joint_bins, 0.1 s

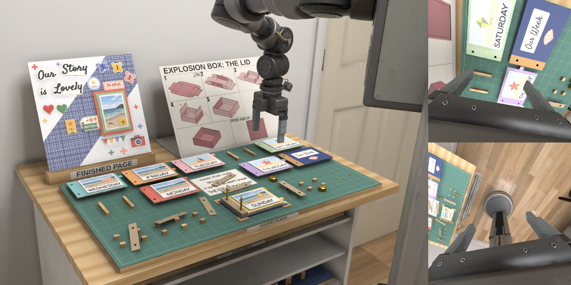R joints 158 7 -123 137 -27 33 -141, 305 -86 1318, 0 0 -100, 0 -100 0, 110. L joints 76 44 -105 71 -64 -1 -102, 547 432 937, -1 0 -100, -64 -77 1, 110. Torso joints 918. Base. Camera -842 189 1448, 89 27 -37, 30 -95 3

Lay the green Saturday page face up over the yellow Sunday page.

128 128 128 128 128 128 128 255 127 113 124 98 129 140 116 254 128 128 128 128
